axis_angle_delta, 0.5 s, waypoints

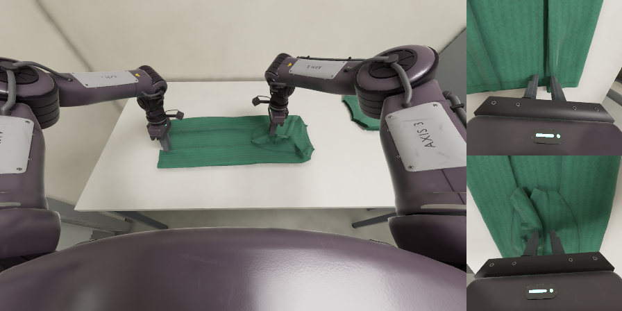R 599 -172 44, -12 0 -99, 99 -1 -12, 24. L 526 287 26, -27 0 -96, -96 0 27, 24. Base. Head 0 58. Camera 127 1 599, 52 0 -85, 0 -100 0

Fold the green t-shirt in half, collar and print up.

right position: -0.7 0.0 3.7; rotation: -0.02 -0.40 -0.92 16.8
left position: 2.4 1.3 3.3; rotation: 0.10 -0.78 0.62 14.4
base: 0.0 0.0 0.0
